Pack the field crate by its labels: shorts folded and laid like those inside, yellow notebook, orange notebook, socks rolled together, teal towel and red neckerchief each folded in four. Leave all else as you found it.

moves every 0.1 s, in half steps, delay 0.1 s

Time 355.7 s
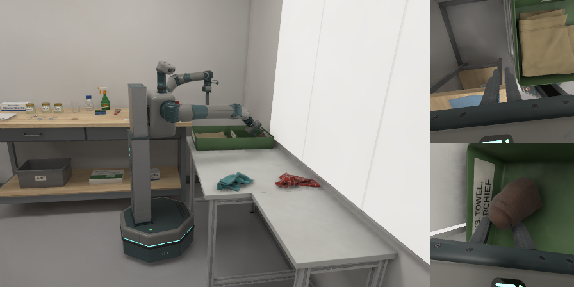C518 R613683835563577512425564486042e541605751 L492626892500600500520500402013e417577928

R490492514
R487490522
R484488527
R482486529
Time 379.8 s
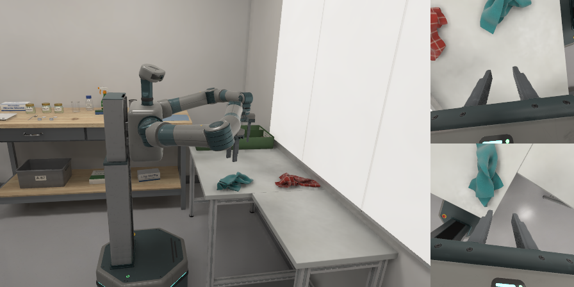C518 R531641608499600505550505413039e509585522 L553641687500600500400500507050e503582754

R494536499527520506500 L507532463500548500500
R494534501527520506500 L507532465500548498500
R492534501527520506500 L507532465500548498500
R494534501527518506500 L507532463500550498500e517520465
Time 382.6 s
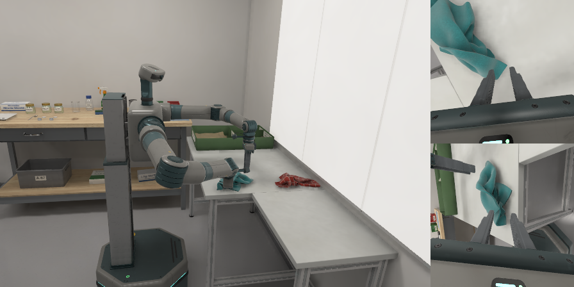C518 R530672607503564577498577436039e472609495 L559677660500600499492501600036e512605733

R521516535500460500500 L498540500492494499500
R519516536500460500500e592520554 L498538500492494499500
R519514534500460500500e591514556 L496536499494494499500
R519514534498460500500e591516562 L496532499494496499500
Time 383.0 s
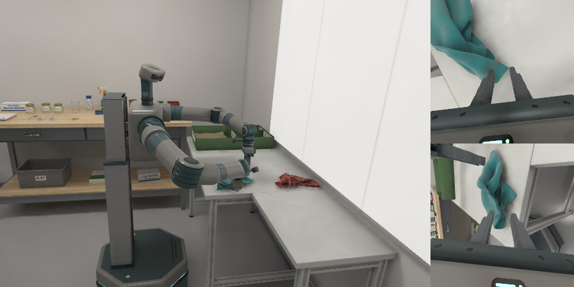C518 R533675612487564576511577437039e483611500 L559683660501600495489505599036e511609735

R519514534500462500500 L496528501
R509510535500472500500 L498522502
R497506535 L498518502
R489502534 L498514500e501504494
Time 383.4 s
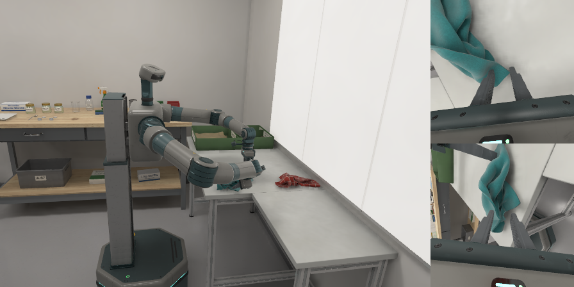C518 R536677617472564572523577440039e496614509 L559688660501600493488507599036e511613736

R482500533 L498508500
R485500534 L498506500
R485500534 L498506500
R485500534 L498508500
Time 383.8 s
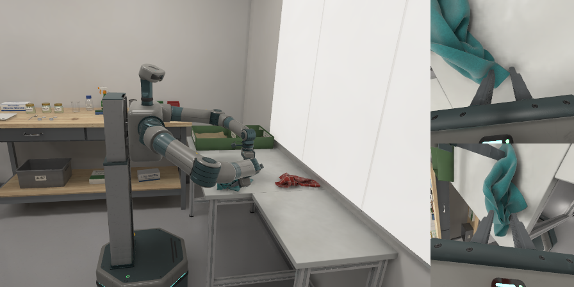C518 R534678623471564571524577440039e499615511 L559689660501600493488507599036e511613736

R486500532 L498508500
R489500522
hold
L498508502
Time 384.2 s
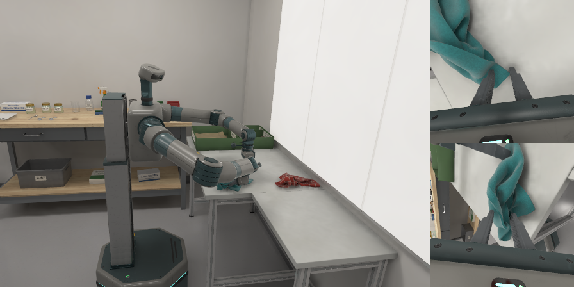C518 R532678627471564571524577440039e502616513 L559689660501600493488507599036e511614735

R498498502
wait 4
R500498502
hold
hold
hold
R501498494500500498481 L498504500
R504498487 L498498500
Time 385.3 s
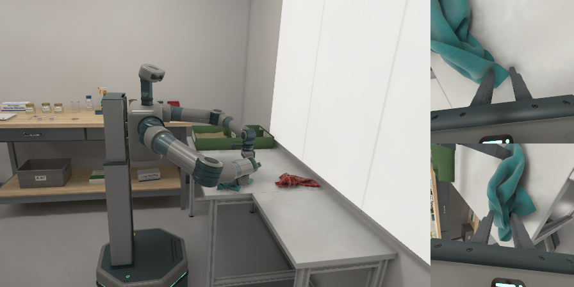C518 R532678628471564571524577440039e502616513 L559689660501600493488507599036e511614735

R507496481 L498494500
R507496479 L498490500
R504494485 L497488494
R501492494 L499490490
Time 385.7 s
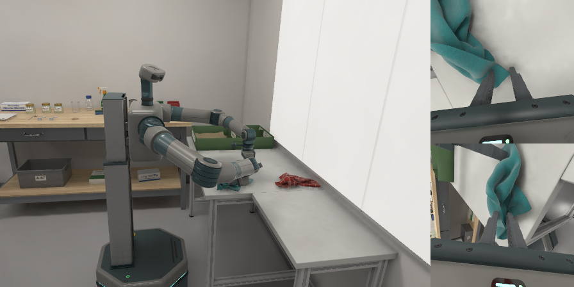C518 R534678624472564571524577440020e500615512 L559689660501600493488507599036e511613735

R496492503 L499496490
R495494509 L499502494
R492498513 L498506498
R492498517 L498508500
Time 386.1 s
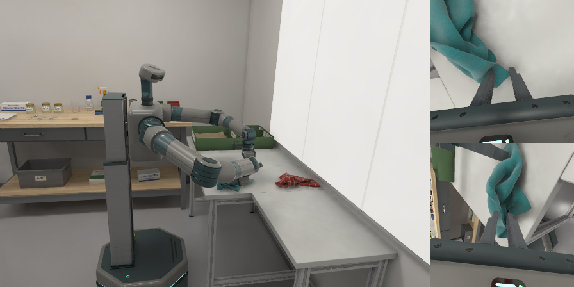C518 R534677625472564571524577440020e500615512 L559688658501600493488507599036e511613734

R490500518e514496512 L498508502
R492498515 L498508502
R493498511
L498506502
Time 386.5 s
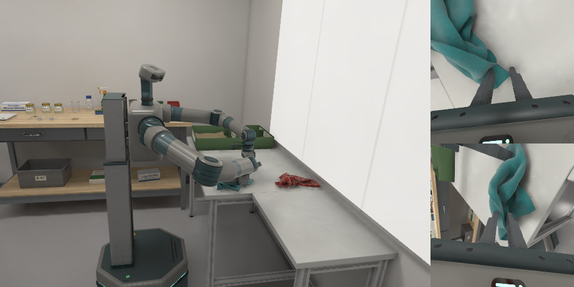C518 R533677627472564571524577440020e501615513 L559689658501600493488507599036e511614734

hold
hold
R497500505 L498506502496500499500
R497500508 L500506502490500499500
R495500511 L500508502484500498500
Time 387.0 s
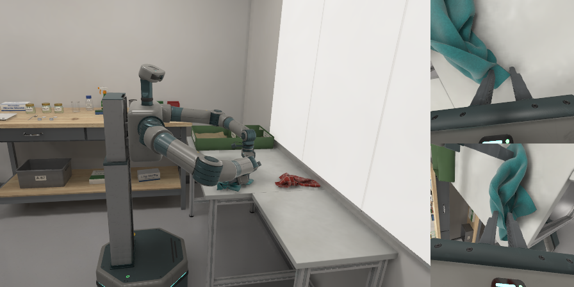C518 R532677628472564571524577440020e502615513 L559689658501600492488509599036e511614735

R495500511 L501508504484500498490
L499510506488500498500
L499510508492500499490
R498498502 L497510510496500501490
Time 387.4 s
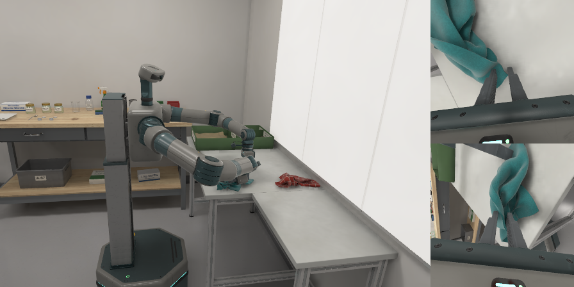C518 R532677629472564571524577440020e502615514 L560689659502599484488516598026e510616739

R498498502500500500480 L497510510498500500490
L497508510500500500492
L497508508500500500495
hold
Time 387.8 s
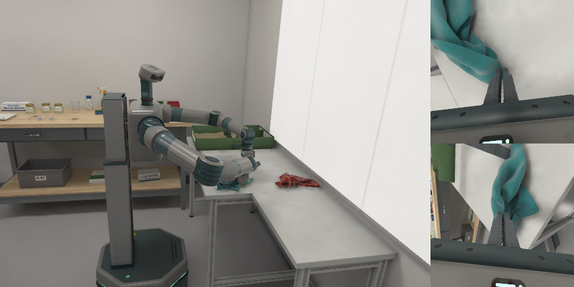C518 R532678629472564571524577440003e502615514 L560689660503598482488518598006e509617741

hold
hold
hold
hold
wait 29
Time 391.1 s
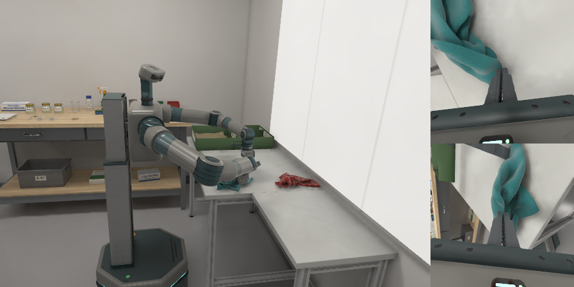C518 R532677629472564571524577440003e503615514 L560689660503598482488518598003e509617742

hold
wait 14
R498488500493496495500 L494494503506496503495
R498478500488492488500 L492478503508490503500
R498470502483488482500 L492464501511486505500
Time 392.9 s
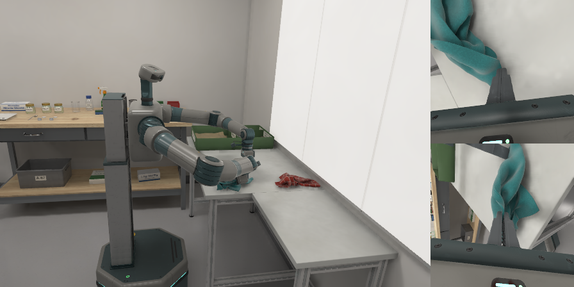C518 R532677629472565571525576440003e503614514 L560689660502598482488518598000e509617742

R498468502483488478500 L492454501511484505500
R498468502483486476500 L495450505509480505500
R496476503487490482500 L495464505505484503500
R498486502492494489500
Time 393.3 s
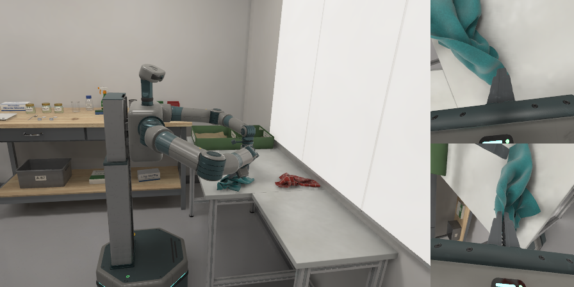C518 R532672629475574562537567435003e505609515 L559683660501599488479512597000e510612739

L496494503500496502500
L498498502
hold
hold
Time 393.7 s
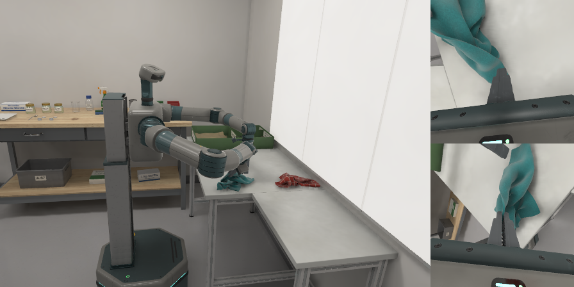C518 R532671629477577559541563434003e506608516 L559681661500599489474510596000e510611739

R501488506501494492500 L497488519496490501500
R505478509500488484500 L495476535494480501500
R508468511501484478500 L493468549492470501500
R510466513500482474500 L491466554490468501540
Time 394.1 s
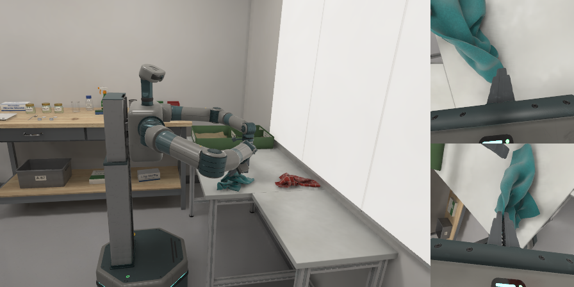C518 R533670630478578559545562436003e506607516 L559680663500599488470512595000e510610741

R510466513500482474500 L491466554490466501540
R510466511500482474500 L493466551490468501535
R510466511500482474500 L493466551492468501500
R510464513500482474500 L493468549490468503500
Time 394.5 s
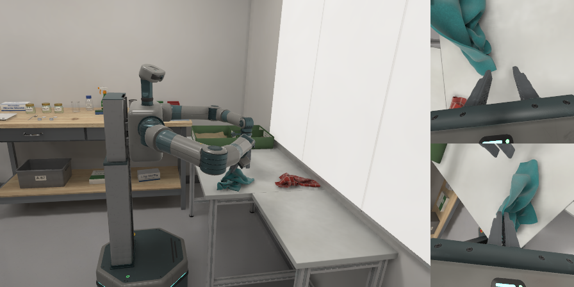C518 R535664631484580557560554441003e507605517 L558674672503598483453516587050e506609752

R508458515499480478500 L490474544487468506500
R508452517497476480500 L487480534481468511500
R508446517496474482500 L484484529478470513500e472512548
R508444517494472485500e529468534 L481488525476470515500
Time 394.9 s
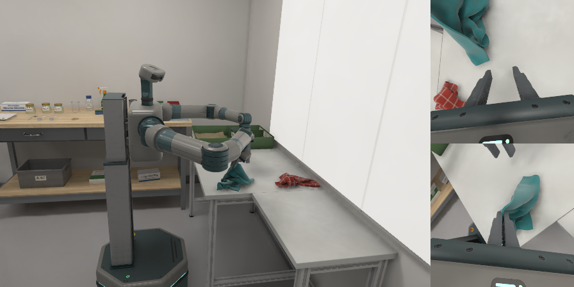C518 R536658633488582555573545448003e509602519 L557670679504597477437520575050e501609761

R506444517494472485500e527464533 L481486523474470516500
R506444517496472484500 L481486523474470516500
R507444519496474484500 L481488523474470516500
R508442517496474484500 L481488523476470515500
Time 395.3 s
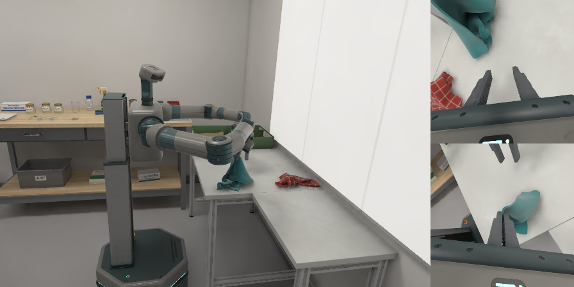C518 R538648636487585550585536461003e514595525 L554668683500592462422524557050e495613772

R508442517496474484500 L483488523476470515500
R508444517496472484500 L481488523476470515500
R507444519496472484500 L481488521474470516500
R507444519496472484500 L481486523474470514500
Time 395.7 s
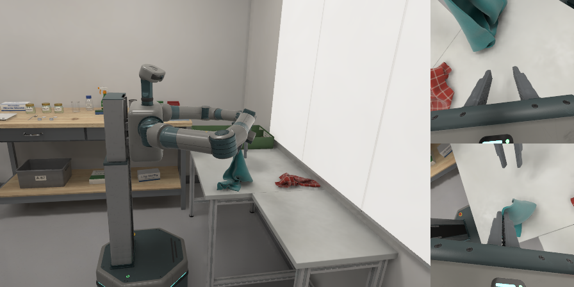C518 R540640639487587547592529472003e516591529 L552666686500587451412523542050e490616778

R506444517496474482500 L483488523474470514500
R508444517496474482500 L481486523474470514500
R508442517496474484500e518462542 L481488521474470516500
R508444517496472484500 L481486521474470516500
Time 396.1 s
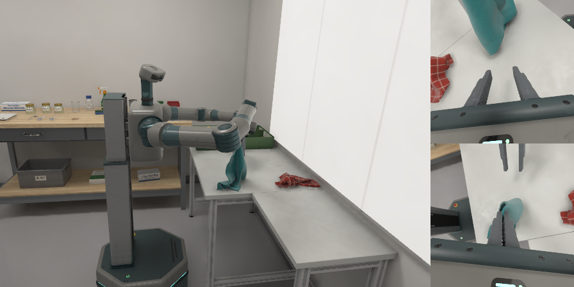C518 R542631642488590543597519486003e520586535 L549664690502579439405520522050e482621786

R506444517496472484500 L483488523476470515500
R506444515496472484500 L483488523476470515500
R506442515496474484500 L483488521476470515500
R508442515496474484500 L483486521474470514500
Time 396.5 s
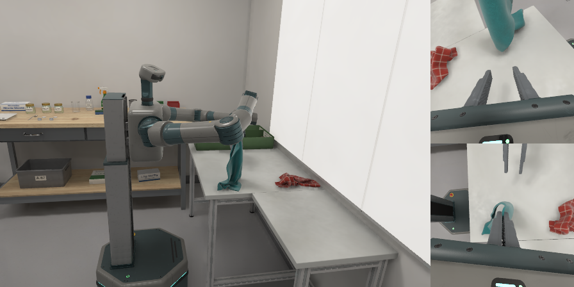C518 R543622644490592538599511501003e522580541 L546663694507570429401513503050e473625792

R508444517496474482500 L481486521474470514500
R508446517496474484500 L483488521476472514500e446514532
R506462511496482488500 L488490514483480510500
hold
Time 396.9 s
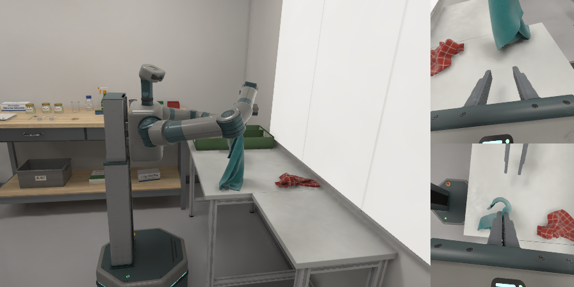C518 R545612648493594534598501518003e524574549 L543660698516559421402502482050e462628800

R500492500 L496498501
hold
hold
R496498499500498500500
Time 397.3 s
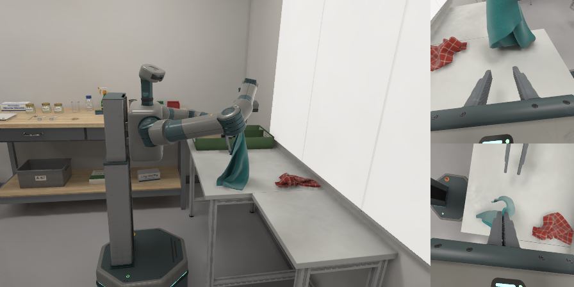C518 R546610648493594533598500520003e524573549 L543660698517558420402500479050e461628800

hold
hold
hold
hold
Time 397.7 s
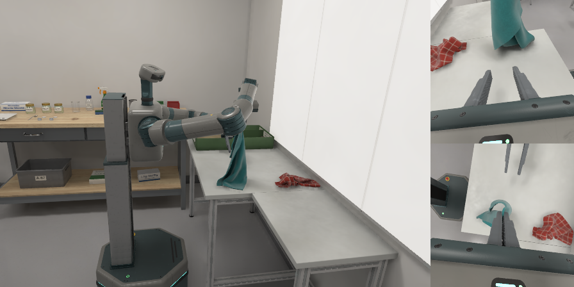C518 R546610648493594533598500520003e524574549 L543660698517558420402500479050e461628800

hold
R498498498 L500498498
hold
R497500496
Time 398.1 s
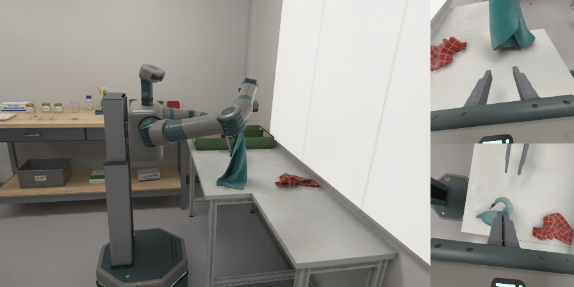C518 R546610648493594533598500520003e524574549 L543660698517558420402500480050e461628800

hold
hold
hold
hold
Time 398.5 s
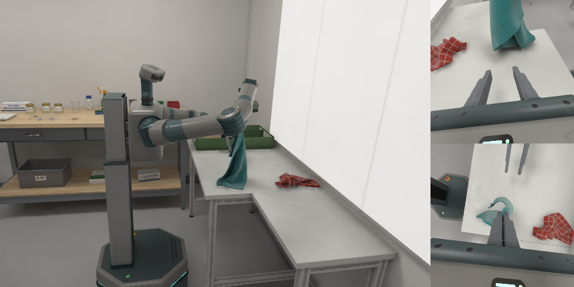C518 R545610648493594533598500520003e524574549 L543660698517558420402500480050e461628800

hold
hold
hold
hold
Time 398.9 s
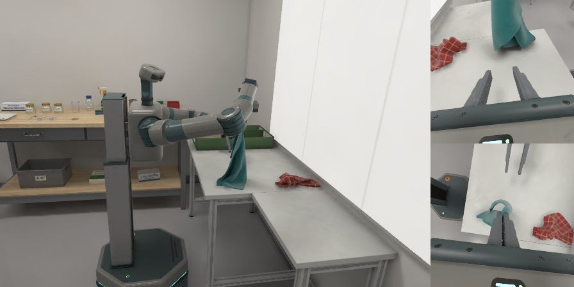C518 R545610648493594533598500520003e524574549 L543660698517558420402500480050e461628800

hold
hold
hold
hold
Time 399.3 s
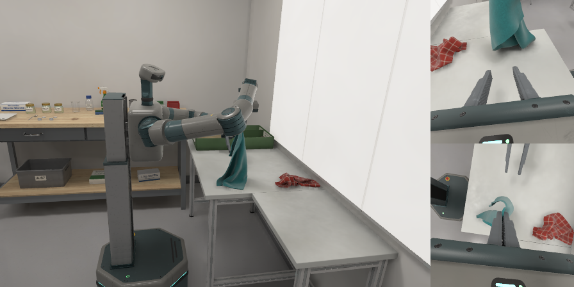C518 R546610648493594533598500520003e524574549 L543660698517558420402500480050e461628800

hold
hold
hold
hold
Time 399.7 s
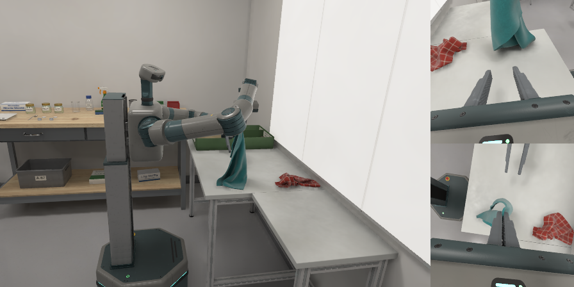C518 R546610648493594533598500520003e524574549 L543660698517558420402500480050e461628800

hold
hold
hold
hold
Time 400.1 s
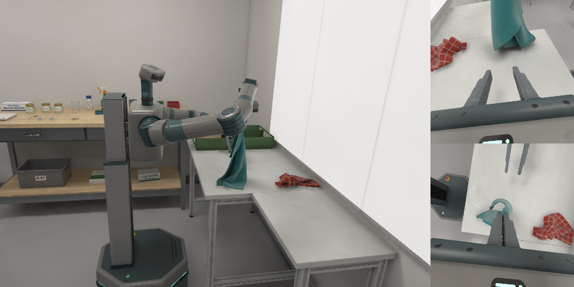C518 R546610648493594533598500520003e524574549 L543660698517558420402500480050e461628800

hold
hold
hold
hold
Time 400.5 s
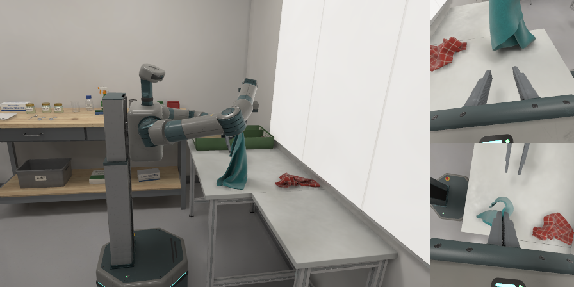C518 R546610648493594533598500520003e524574549 L543660698517558420402500480050e461628800

hold
hold
hold
hold
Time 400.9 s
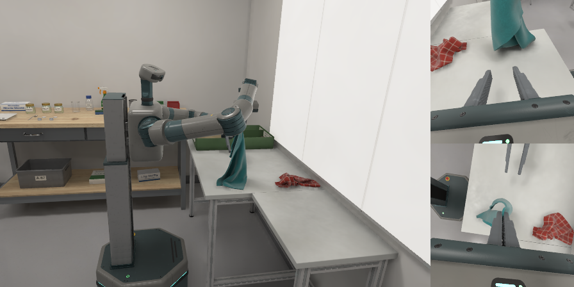C518 R546610648493594533598500520003e524574549 L543660698517558420402500480050e461628800

hold
hold
hold
hold
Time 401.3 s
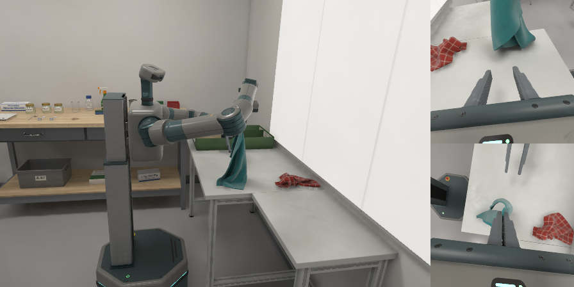C518 R546610648493594533598500520003e524574549 L543660698517558420402500480050e461628800

hold
hold
hold
R501484508502510498500 L495490505496496499500
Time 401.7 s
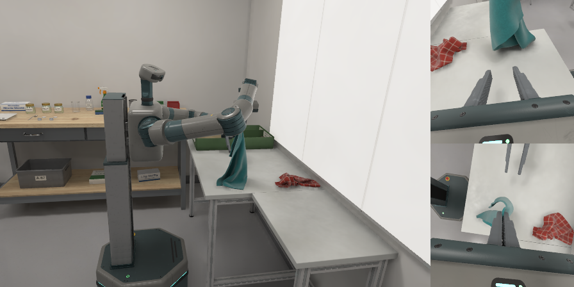C518 R546610648493594533598500520003e524574549 L543660698517558420402500480050e461628800

R506470517502522498500e496472513 L491480511492490497500
R508458525502532500500 L488474518489486495500
R508456527502536500500 L487472520487486494500
R510456527502536500500 L489472520487484494500
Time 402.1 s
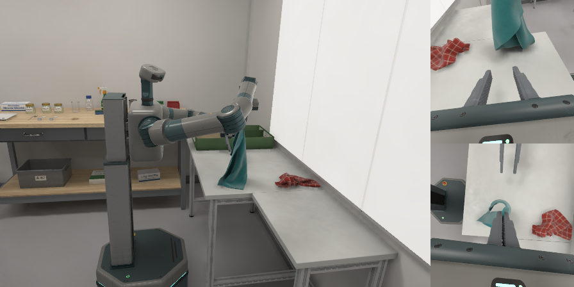C518 R547606650497594534600500508003e523569551 L542658700522554419403501474050e456628803

R512456527502538498500 L491472519487484496520
R512456527502538500500 L490474518487484496500
R510456527502538498500 L490472518487486496500
R510456525502536500500 L489472520487486494500
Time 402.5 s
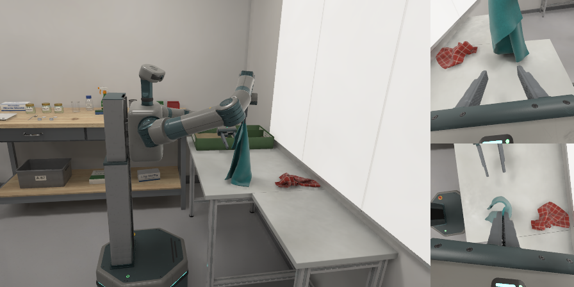C518 R549600654504594535599500490003e523564554 L541654703530548417406501467070e450629806

R510458525502536500500 L489472520487486496500
R512468525502536500500 L488472518487484496500
R513478522502536498500e494466527 L490472518489484495500
R513488520502536498500 L490472518489484493500
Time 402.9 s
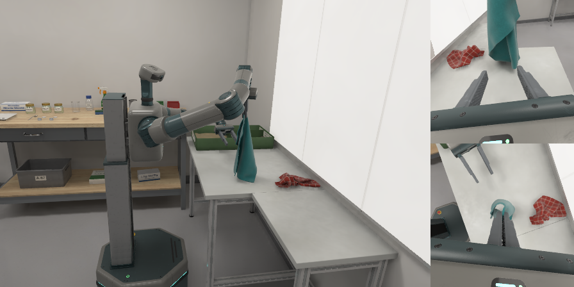C518 R551593659512593534594500467003e522557560 L539649707539540417409501457070e441628810

R512490516502538498500 L490472518489484493500
R512492516502538500500 L494476513487484494500
R513492518500536500500 L499480508487484492500
R515492518500536500500 L505480505486484490500
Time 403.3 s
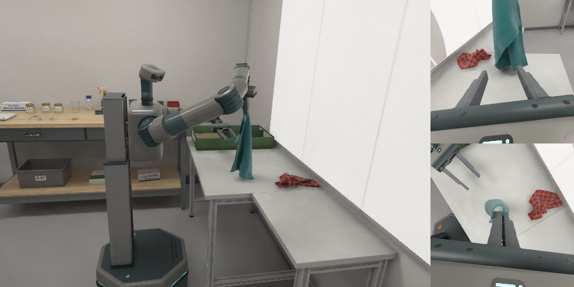C518 R553592662518593531587500450003e521553562 L538645710547534419413500450070e436627812

R515492518500536498500 L507480505488484490500
R512494516502536498500 L507480505488484490500
R512492516502536498500 L506480503488482490500
R512492516502536498500e493474537 L506482503488482490500
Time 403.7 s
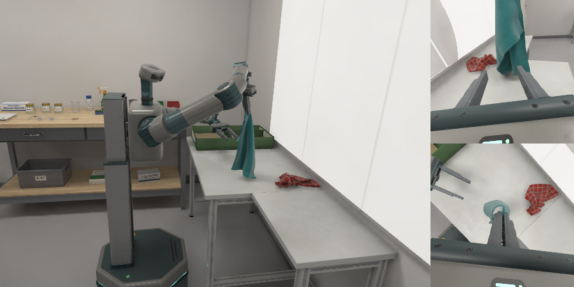C518 R556591666524593527575499433003e520550568 L539643711556526421418501442070e432628813

R514492516500536500500e492474542 L506482503488482490500
R513492518502536500500 L507482505488482490500
R513492518502536500500 L504480501488484490500
R510492517502532498500 L499480492488490490500e498508498
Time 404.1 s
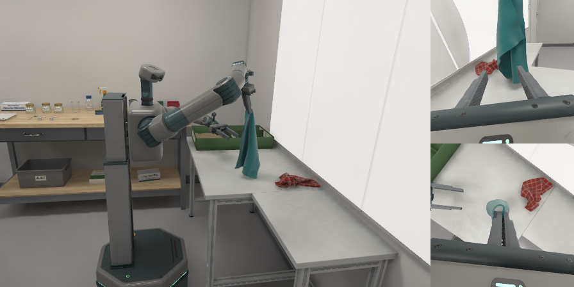C518 R559590670530593521557500418003e519544575 L541640713566516427426501433070e429625814

R510494513500528498500 L499482490491492491500e492552489
R510494511500526498500 L502486498491488493500e485588480
R510494513500528500500 L505484503491484493500
R510494515502532500500 L507482509489482491500
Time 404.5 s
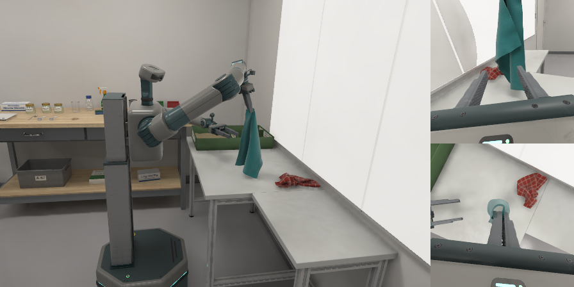C518 R561589672533593516545499411003e518542580 L541637712570510429429501430070e428631813

R512492516502536498500 L505486509491486493500
R512492516502536498500
R512492516500536498500 L500496502
R512494516500534500500
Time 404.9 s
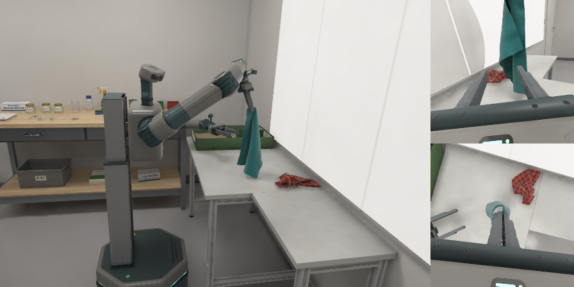C518 R563588675536593510527500404003e517540587 L542636713576504435435499424070e425644809

R510494511500524500500
hold
hold
hold
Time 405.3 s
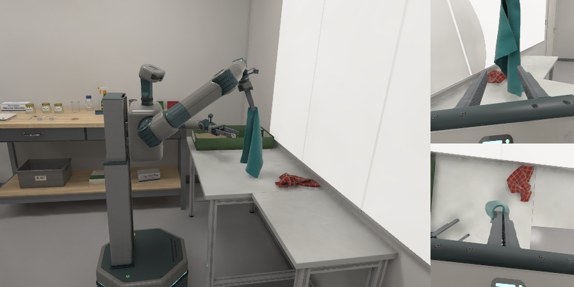C518 R565588678537593504513500401003e517539594 L542636714576503435435499424070e424645809

hold
hold
hold
R497498496500502500500
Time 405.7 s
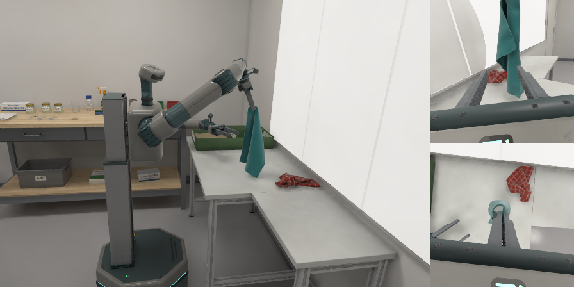C518 R565588677537593504512500401003e516539594 L542635714576503435435500424070e424645808

R497498496
hold
hold
hold
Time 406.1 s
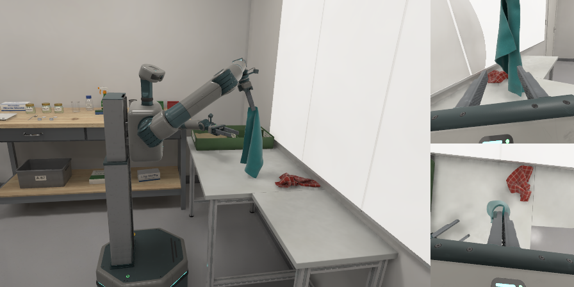C518 R565588677537593504512500401003e516538594 L542636714576503435435500424070e424645809

hold
hold
hold
hold
